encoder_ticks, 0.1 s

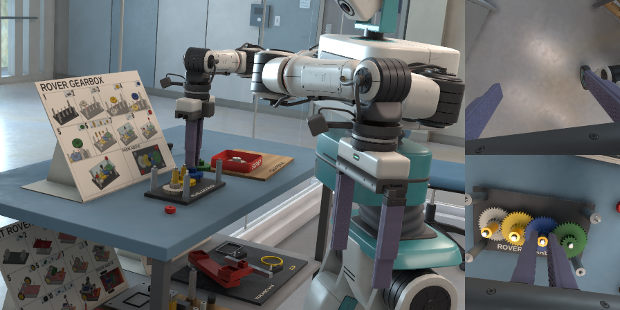R joints 76 67 -75 120 -94 95 -88, 384 -295 926, 0 0 -100, -64 -77 0, 15. L joints 94 -7 82 109 83 96 77, 314 517 994, 0 0 -100, 0 -100 0, 128. Torso joints 366. Base. Camera 756 1340 1351, -27 -93 -23, -96 26 8
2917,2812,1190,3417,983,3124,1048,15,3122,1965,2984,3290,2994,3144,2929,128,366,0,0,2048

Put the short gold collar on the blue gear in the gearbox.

2911,2812,1188,3416,978,3117,1046,28,3122,1965,2984,3290,2994,3144,2930,128,366,0,0,2048
